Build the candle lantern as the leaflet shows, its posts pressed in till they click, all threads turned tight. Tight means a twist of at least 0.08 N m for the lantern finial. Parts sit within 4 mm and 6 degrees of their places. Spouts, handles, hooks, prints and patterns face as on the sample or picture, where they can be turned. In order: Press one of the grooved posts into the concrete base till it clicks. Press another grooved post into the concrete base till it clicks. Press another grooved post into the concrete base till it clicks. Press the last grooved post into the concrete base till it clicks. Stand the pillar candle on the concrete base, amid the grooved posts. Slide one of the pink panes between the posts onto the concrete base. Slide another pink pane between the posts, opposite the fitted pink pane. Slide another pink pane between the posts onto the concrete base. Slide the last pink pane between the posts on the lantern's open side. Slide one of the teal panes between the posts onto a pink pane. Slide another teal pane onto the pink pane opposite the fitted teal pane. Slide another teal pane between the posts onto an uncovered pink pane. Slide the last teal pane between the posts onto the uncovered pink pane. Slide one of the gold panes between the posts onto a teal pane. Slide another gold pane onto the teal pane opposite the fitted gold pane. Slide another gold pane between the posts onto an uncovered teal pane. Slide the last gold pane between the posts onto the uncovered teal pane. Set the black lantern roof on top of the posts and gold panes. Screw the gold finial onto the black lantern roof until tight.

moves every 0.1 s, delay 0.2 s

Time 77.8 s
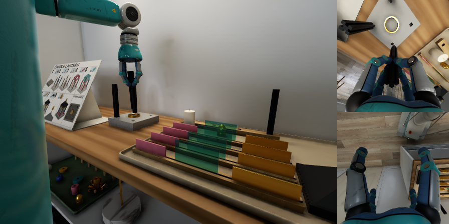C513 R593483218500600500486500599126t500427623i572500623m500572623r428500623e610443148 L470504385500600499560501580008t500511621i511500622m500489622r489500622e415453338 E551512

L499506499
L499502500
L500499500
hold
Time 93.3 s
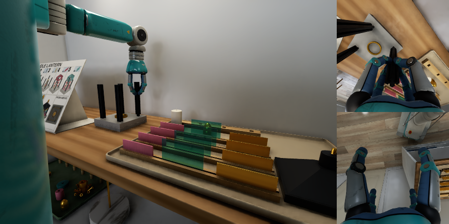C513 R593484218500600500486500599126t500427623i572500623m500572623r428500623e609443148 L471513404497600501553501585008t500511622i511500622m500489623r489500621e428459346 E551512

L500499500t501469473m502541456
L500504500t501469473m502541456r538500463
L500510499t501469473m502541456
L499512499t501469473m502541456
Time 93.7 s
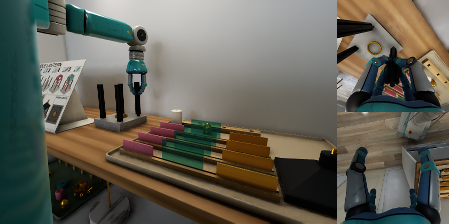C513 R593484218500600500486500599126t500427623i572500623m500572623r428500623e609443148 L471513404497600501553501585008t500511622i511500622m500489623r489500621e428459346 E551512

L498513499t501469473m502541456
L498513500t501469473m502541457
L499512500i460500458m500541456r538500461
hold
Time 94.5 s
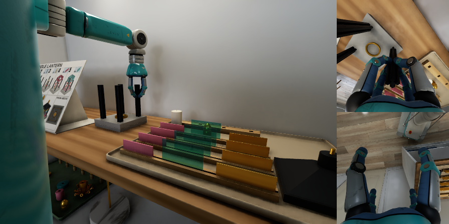C513 R593484218500600500486500599126t500427623i572500623m500572623r428500623e609444149 L471515405498600502552500585008t500511622i510500622m500489622r489500621e428460347 E551512

L499496499
L499496499
hold
hold
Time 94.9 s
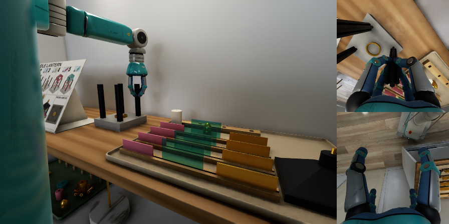C513 R593483218500600499486500599126t500427623i572500623m500572623r428500623e609443148 L471515404497600501553501585008t500511622i511500622m500489622r489500621e428460346 E551512

L499497500t500482489i475500482m500526482r524500484
L499498500t500499500i499500500m500501500r501500500
Lt500501500i501500500m500499500r499500500
L499497499t500502499i502500499m500498499r498500499
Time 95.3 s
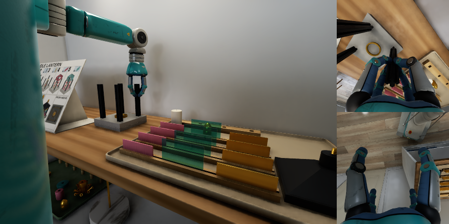C513 R593483218500600500486500599126t500427623i572500623m500572623r428500623e609443148 L471515404497600501553501585008t500511622i511500622m500489622r489500621e428460346 E551512

L500488499t500503499i503500499m500498499r498500499
L499475499t500508500i508500500m500492500r492500500
L499464499t500511500i512500500m500487500r488500501
L503460498t500508500i509500500m500490500r491500501
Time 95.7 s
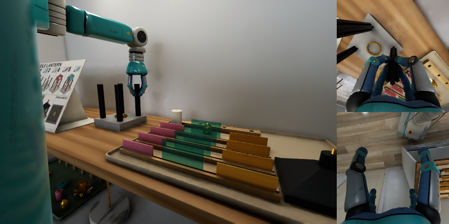C513 R593483218500600500486500599126t500427623i572500623m500572623r428500623e609443148 L471513404497600501553501585015t500514622i514500622m500486623r485500622e428459346 E551512

L518468490t500504500i506500500
L535481480499500499500t500504501i505500501m500496501r496500501e512493502
L547499474t500512501i512500501m500489501r488500501e514497503
L552514472t500512500i512500500m500489500e517502505
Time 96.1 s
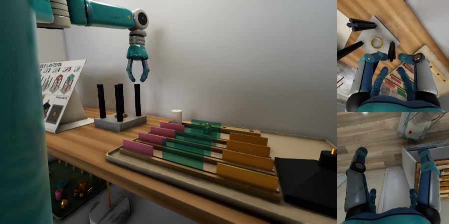C513 R593483218500600500486500599126t500427623i572500623m500572623r428500623e609443148 L474498403497600501553501585035t500524623i524500622m500475623r476500623e431456346 E551512

L552522472500500499500m500491500
L551524473i505500500
L543528476
L532531482500500499500
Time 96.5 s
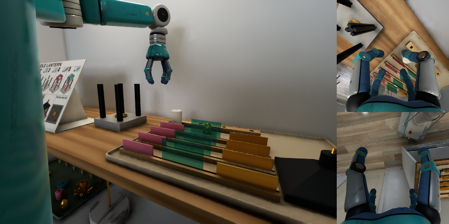C513 R593483218500600499486500599126t500427623i572500623m500572623r428500623e609443148 L496502391498600501553501585056t500535623i535500623m500466623r465500624e438456348 E551512

L516528490
L504522497
L500511500
L499503500
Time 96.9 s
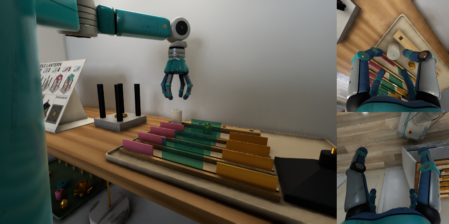C513 R593483218500600500486500599126t500427623i572500623m500572623r428500623e609443148 L510515383499600501553500585059t500536623i537500623m500464623r464500624e445461351 E551512

hold
hold
L499505498
L500513497499500499500t500496500i496500500m500505500r505500500
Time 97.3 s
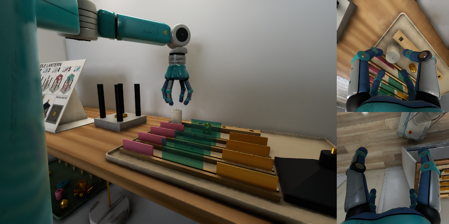C513 R593483218500600500486500599126t500427623i572500623m500572623r428500623e609443148 L510519383499600501553500585059t500536623i537500623m500464623r464500624e445462351 E551512

L499518498i495500500r506500500
L500518499t500496500i495500500m500505500
L499515499t500496500i495500500m500505500r506500500
L500510499t500496500i495500500m500505500r506500500
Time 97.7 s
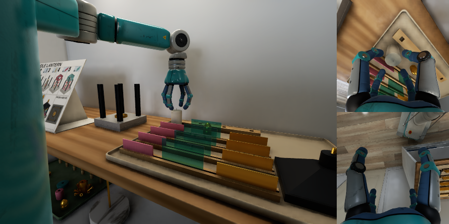C513 R593483218500600500486500599126t500427623i572500623m500572623r428500623e609443148 L510524382500600500553500585053t500534623i534500623m500467623r467500624e445464351 E551512

L499505500t500496500i495500500m500505500r506500500
L499501500t500496501i495500500m500505500r506500500
Lt500496501i495500500m500505500r506500500
Lt500495500i495500500m500505500r506500500
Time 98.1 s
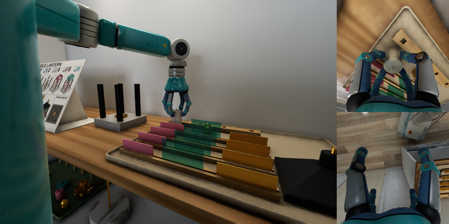C513 R593483218500600500486500599126t500427623i572500623m500572623r428500623e609443148 L510529382500600500553501585043t500529623i529500623m500472623r473500624e445466351 E551512

Lt500494500i500500499m500506500r501500500
L500497499t500495498i494500498m500506498r508500497
L499489499t500489495i484500493m500516493r517500492
L494480499t500483491i475500488m500524487r526500486
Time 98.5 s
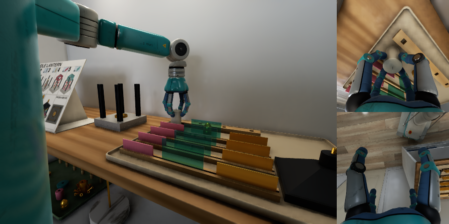C513 R593483218500600500486500599126t500427623i572500623m500572623r428500623e609443148 L510529382500600500553500585036t500525624i526500624m500476624r476500624e445466352 E551512

L479474497t500482491i474500487m500525486r526500485
L464472496t500483492i475500488r526500486
L454468500m500524487
L450466506
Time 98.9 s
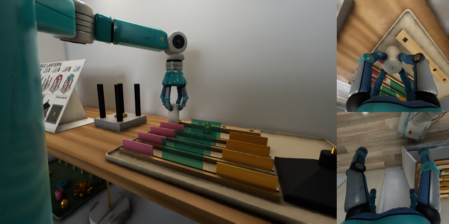C513 R593483218500600500486500599126t500427623i572500623m500572623r428500623e609443148 L506523381500600500553500585033t500524623i525500622m500477623r478500623e441463350 E551512

L448464510
L449464512
L450464514
L451464517
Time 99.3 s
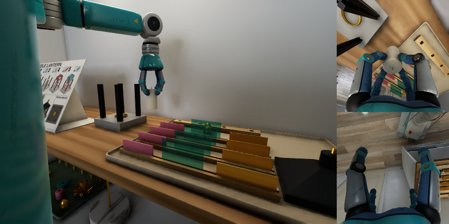C513 R593483218500600500486500599126t500427623i572500623m500572623r428500623e609443148 L485508384500600500553500585033t500524623i525500622m500477623r478500623e425456344 E551512

L453463521
L457467523
L467484522
L478505520
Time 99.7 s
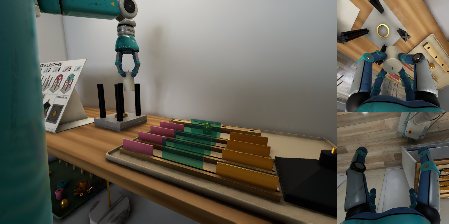C513 R593483218500600500486500599126t500427623i572500623m500572623r428500623e609443148 L464493392500600500553500585033t500524623i525500622m500477623r478500623e417453339 E551512

L489528512
L496543504
L499547500
L500545499
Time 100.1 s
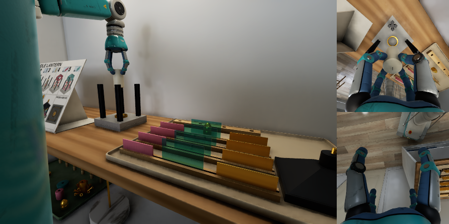C513 R593483218500600500486500599126t500427623i572500623m500572623r428500623e609443148 L454495400500600499553501585033t500524623i525500622m500477623r478500623e417454339 E551512

L500535499
L501522500
L500510500
hold
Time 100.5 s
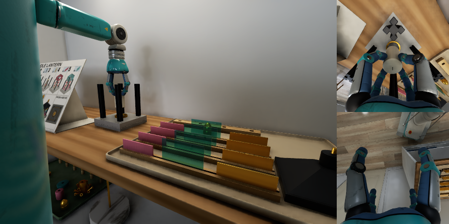C513 R593483218500600500486500599126t500427623i572500623m500572623r428500623e609443148 L454514400500600499553501585033t500524623i525500622m500477623r478500623e415456339 E551512

hold
L500498499
hold
L500500499501500501500
L501503499
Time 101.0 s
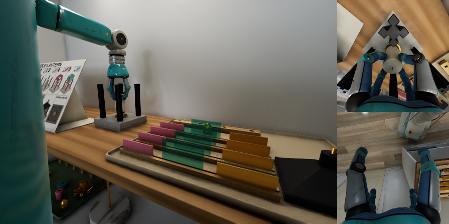C513 R593483218500600500486500599126t500427623i572500623m500572623r428500623e609443148 L454517400500600499553501585033t500524623i525500622m500477623r478500623e415456339 E551512

L500504499
L500503499
L499503500
L499505500
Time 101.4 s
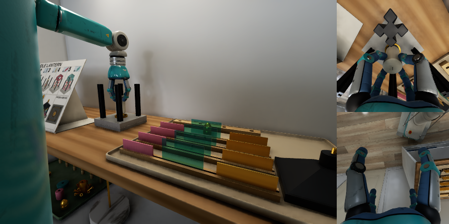C513 R593483218500600500486500599126t500427623i572500623m500572623r428500623e609443148 L454518400499600500553500585033t500524623i525500622m500477623r478500623e415457339 E551512

L500505499m501525487r525499487
L500504499
L499502500
L499501500
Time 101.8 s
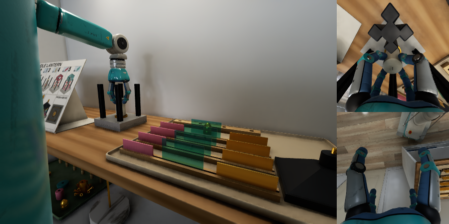C513 R593483218500600500486500599126t500427623i572500623m500572623r428500623e609443148 L454521400499600500553500585033t500524623i525500622m500477623r478500623e415457340 E551512

hold
hold
hold
L500499500t500491497i487500496m500513495r513500495
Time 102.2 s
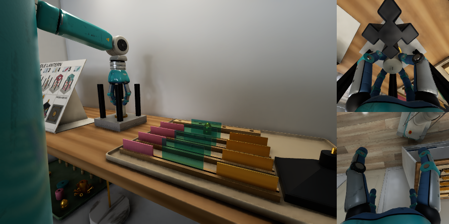C513 R593483218500600500486500599126t500427623i572500623m500572623r428500623e609443148 L454522400499600500553501585033t500524623i525500622m500477623r478500623e416457340 E551512

L500500500t500499500i499500500m500501500r501500500
L499499499t500502500i501500500m500499500r499500500
L499496499t500503500i502500500m500498500r498500500
L499486499t500503499i503500499m500497499r497500499
L500475500t500507499i508500499m500491499r490500499
L500465499t500506500i507500500m500492500
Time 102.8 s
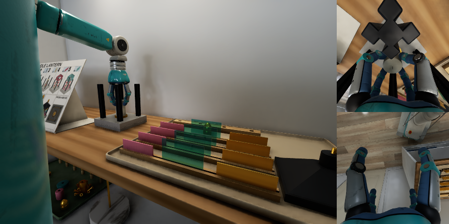C513 R593483218500600500486500599126t500427623i572500623m500572623r428500623e609443148 L454522400499600500553501585038t500527623i527500623m500475624r476500624e415457340 E551512

L500459499500501500500i504500500r493500500
L500455499500502499500
L503457497500505500500t500496500i497500500m500504500r504500500
L521472487500512500500t500488500i489500500m500512500r511500500
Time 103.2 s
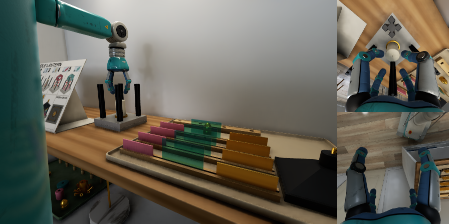C513 R593483218500600500486500599126t500427623i572500623m500572623r428500623e609443148 L454508400499600500553500585052t500533623i533500623m500468623r467500623e415455339 E551512

L541490476499518500500t500488500m500512500r512500500e507496502
L550506470499519501500t500488500i489500500m500512500r512500500
L552515469500518500500t500495500i489500500m500506500
L551521469500518500500t500495500i496500500m500506500
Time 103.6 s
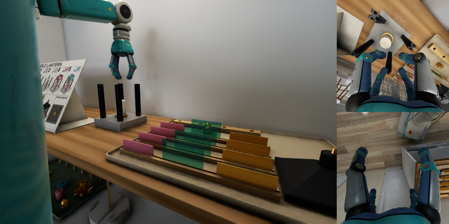C513 R593483218500600500486500599126t500427623i572500623m500572623r428500623e610443148 L463496395499600500567500575035t500524623i526500623m500475623r474500623e417453340 E551512

L551522470500517500500i495500500r504500500
L551523470499517499500t500497499i497500499m500505498r504500499
L549524471499516499500t500492496i488500495m500512494r512500495
L541528475500516500500t500498499i497500499m500504499r503500499
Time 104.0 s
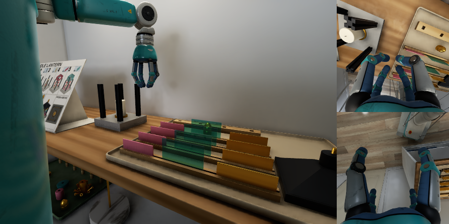C513 R593483218500600500486500599126t500427623i572500623m500572623r428500623e609443148 L486505381499600501584501554021t500517623i518500623m500482624r482500623e424455344 E551512

L531531481500515500500t500494497i491500496m500509496r509500496
L516527490500510499500t500504502i504500503m500494503r495500503
L504521497500505499500
L499511499500503500500m500493503r494500503
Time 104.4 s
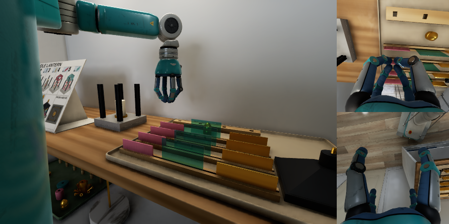C513 R593483218500600500486500599126t500427623i572500623m500572623r428500623e609443148 L504518370499600500595501531009t500512621i511500621m500490621r489500621e435460349 E551512

L499503499500501500500
hold
L499498500
L499499500
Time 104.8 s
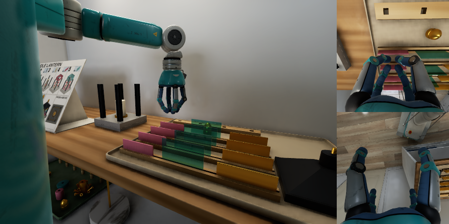C513 R593483218500600500486500599126t500427623i572500623m500572623r428500623e609443148 L505524369499600500596501526018t500516623i515500623m500485623r485500623e436462349 E551512

L500506500
L500515500
L499520501
L499521500t500496500i496500500m500504500r504500500e502503501
L500518500i495500500m500505500r505500500
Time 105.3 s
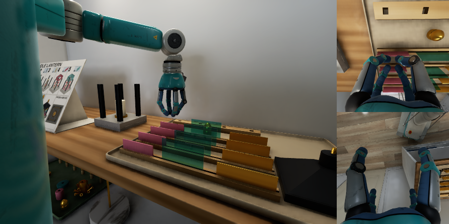C513 R593483218500600500486500599126t500427623i572500623m500572623r428500623e609443148 L506527369499600500596501527018t500516623i515500623m500484623r485500623e437463350 E551512

L500512500t500495500i494500500r505500500
L499506500t500495500i494500500m500505500r506500500
Lt500495500i494500500m500505500r506500500
L500499499t500495500i499500499m500503500r501500499
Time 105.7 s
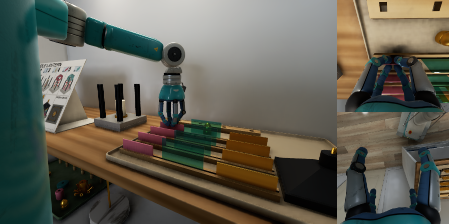C513 R593483218500600500486500599126t500427623i572500623m500572623r428500623e609443148 L506536369499600500596501527010t500512623i511500624m500488623r488500623e438465350 E551512

Lt500497498i493500496m500506497r507500496
L499498499t500493495i487500491m500512492r513500492
L499490499t500490493i482500489m500517489r518500489
L498479500m500515490r516500490
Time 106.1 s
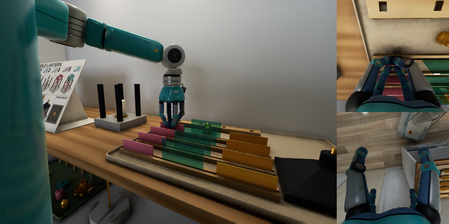C513 R593483218500600500486500599126t500427623i572500623m500572623r428500623e609443148 L506536369499600500596501527005t500509624i509500624m500490624r490500624e438465350 E551512

L488473502500500499500i484500490
L476470506499500499500m500514491
L465466514499501498500
L458463522499501498500
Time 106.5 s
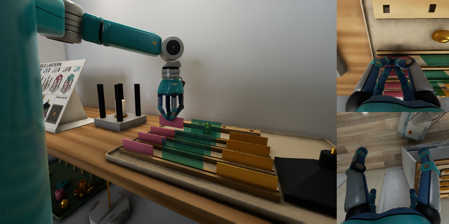C513 R593483218500600500486500599126t500427623i572500623m500572623r428500623e609443148 L503529370500600500596500527003t500508622i508500623m500492622r492500623e435462349 E551512

L457461528498501498500
L459461531498501498500
L461461534499501498500
L462462535499501498500
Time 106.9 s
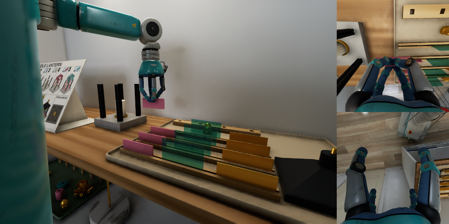C513 R593483218500600500486500599126t500427623i572500623m500572623r428500623e609443148 L487514379503600498597498525003t500508622i508500623m500492622r492500623e423457344 E551512

L464463538498501498500
L467465540499501498500
L475471537499501499500
L482478533499501499500
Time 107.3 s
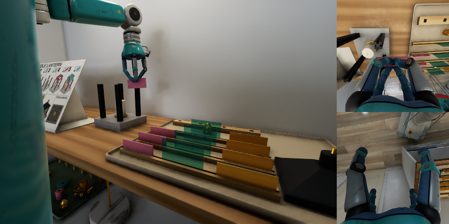C513 R593483218500600500486500599126t500427623i572500623m500572623r428500623e610443148 L471497395506600495597495524003t500508622i508500623m500492622r492500623e422455342 E551512

L489491523
L492503512
L493508505
L495509503
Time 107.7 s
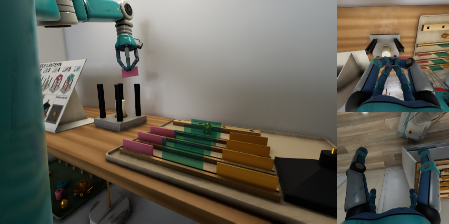C513 R593483218500600500486500599126t500427623i572500623m500572623r428500623e609443148 L463488409509599493597493523003t500508622i508500623m500492622r492500623e434455347 E551512

L497505501
L499501500
L499499500
hold
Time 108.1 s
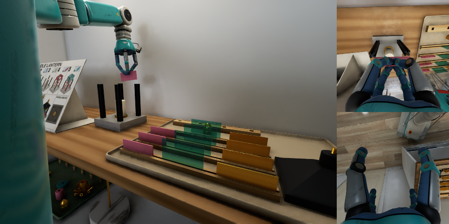C513 R593483218500600500486500599126t500427623i572500623m500572623r428500623e609443148 L461492411508599493597494523003t500508622i508500623m500492622r492500623e434457348 E551512

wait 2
L499500500500501499500
L499502501
L498503502500501500500
L498504502
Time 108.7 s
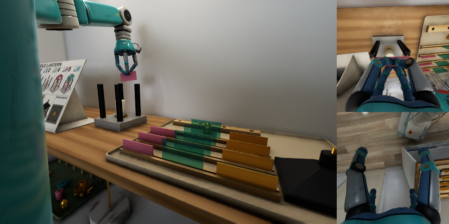C513 R593483218500600500486500599126t500427623i572500623m500572623r428500623e609443148 L461492411509599494597493522003t500508622i508500623m500492622r492500623e434457348 E551512

L497505501
L496505501
L497505500501500502500
L500504499503500503500
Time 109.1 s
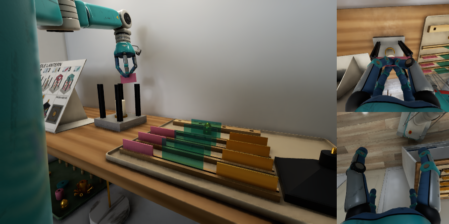C513 R593483218500600500486500599126t500427623i572500623m500572623r428500623e609443148 L460495412508599493597493522003t500508622i508500623m500492622r492500623e434458348 E551512

L501505498503500504500t500490494i485500491
L501507498503500504500
L501512499503500504500
L501517499502500504500
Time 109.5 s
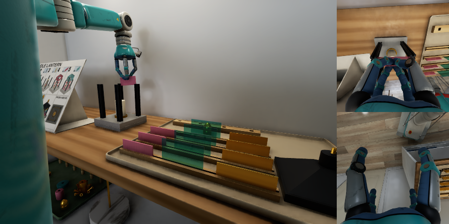C513 R593483218500600500486500599126t500427623i572500623m500572623r428500623e609443148 L460498412504600496598496521003t500508622i508500623m500492622r492500622e432458347 E551512

L500526499e495503499
L500533500501500500500
L499536500
L499535500
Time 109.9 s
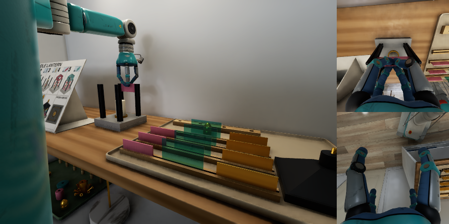C513 R593483218500600500486500599126t500427623i572500623m500572623r428500623e609443148 L460506411499600499598501521003t500508622i508500623m500492622r492500622e429459347 E551512

L499532500
L499528500
L499522500
L499514500
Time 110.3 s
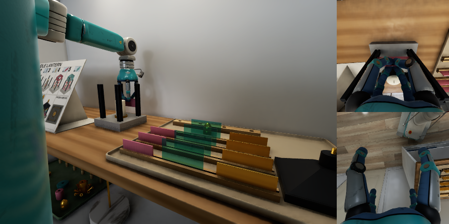C513 R593483218500600500486500599126t500427623i572500623m500572623r428500623e609443148 L460522411500600500598501521003t500508622i508500623m500492622r492500622e427463347 E551512

L499507500
hold
hold
hold
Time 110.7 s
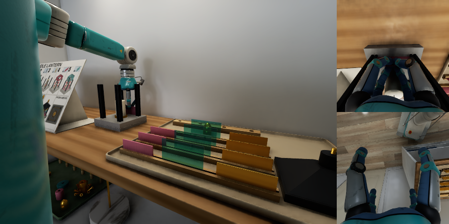C513 R593483218500600500486500599126t500427623i572500623m500572623r428500623e609443148 L460529411499600500598501521003t500508622i508500623m500492622r492500622e428465347 E551512

L499499500t500495497i492500496m500507496r508500496
Lt500499500i499500500m500501500r501500500
Lt500502500i501500500m500499500r499500500
L499497500t500503500i503500500m500498500r498500500
L499487500t500504499i504500499m500497499r497500499
L499475500
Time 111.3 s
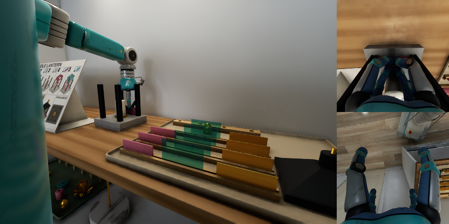C513 R593483218500600500486500599126t500427623i572500623m500572623r428500623e609443148 L460529411499600500598501521006t500510623i509500623m500490623r490500623e428465347 E551512

L499463500m500497500r497500500
L499456499i501500500m500499500
L500454499t500501501i502500501m500499501
L500454498r499500500
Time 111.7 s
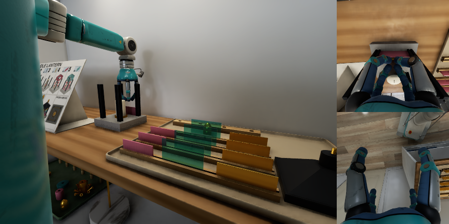C513 R593483218500600500486500599126t500427623i572500623m500572623r428500623e609443148 L460518411500600500598500521013t500513622i512500622m500487622r487500623e427463347 E551512

L504457493t500501501m500499500r499500500
L510461485500499500500t500502500i502500500m500498500r498500500
L521479470
L530500457500499500500t500501500
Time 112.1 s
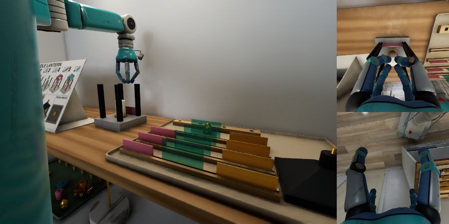C513 R593483218500600500486500599126t500427623i572500623m500572623r428500623e609443148 L461501410500600500598500521014t500514623i514500623m500486623r486500623e429458346 E551512

L534513451499498500500
L536518449
L536520449
L535520449500499500500e499498499
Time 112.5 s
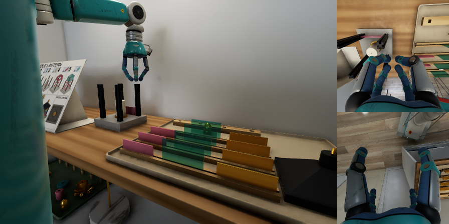C513 R593483218500600500486500599126t500427623i572500623m500572623r428500623e609443148 L474499391499600500597501524017t500516623i515500623m500485623r485500623e422455343 E551512

L535521450e505499502
L535522451499499499500
L530526458499498499500
L523530466
